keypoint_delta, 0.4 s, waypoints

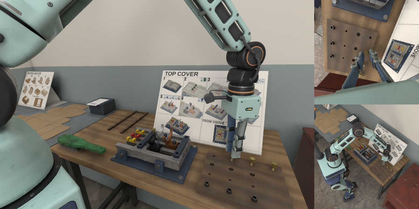R 219 315 421, -1 100 0, -6 0 100, 22. Base. Camera 360, -2 34 94, 100 6 0

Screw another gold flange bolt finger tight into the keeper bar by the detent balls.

R500506499499500500499500500 B500500500
